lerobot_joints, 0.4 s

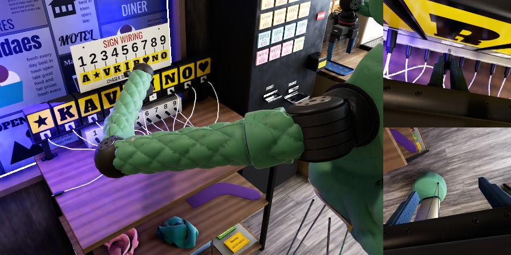R joints 83 82 -70 135 -81 100 -126, 507 -402 366, 0 0 -100, 0 -100 0, 110. L joints 63 46 -66 88 54 -75 44, 947 332 144, 42 3 -91, 7 -100 0, 12. Torso joints 717. Base. Camera -305 800 928, 71 -42 -57, -53 -85 -2
{"right_j1.pos": 83.0, "right_j2.pos": 82.4, "right_j3.pos": -69.8, "right_j4.pos": 135.5, "right_j5.pos": -81.4, "right_j6.pos": 99.8, "right_j7.pos": -126.4, "right_grip.pos": 100, "left_j1.pos": 63.2, "left_j2.pos": 45.8, "left_j3.pos": -65.7, "left_j4.pos": 88.2, "left_j5.pos": 54.2, "left_j6.pos": -74.7, "left_j7.pos": 43.8, "left_grip.pos": 11, "t1.pos": 717.5, "forward.pos": 0.0, "left.pos": 0.0, "turn_left.pos": 0.0}

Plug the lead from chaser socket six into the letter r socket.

{"right_j1.pos": 83.0, "right_j2.pos": 82.4, "right_j3.pos": -69.8, "right_j4.pos": 135.5, "right_j5.pos": -81.4, "right_j6.pos": 99.8, "right_j7.pos": -126.4, "right_grip.pos": 100, "left_j1.pos": 63.4, "left_j2.pos": 45.0, "left_j3.pos": -65.7, "left_j4.pos": 86.8, "left_j5.pos": 54.2, "left_j6.pos": -74.5, "left_j7.pos": 43.2, "left_grip.pos": 0, "t1.pos": 717.4, "forward.pos": -0.1, "left.pos": 0.0, "turn_left.pos": 0.0}
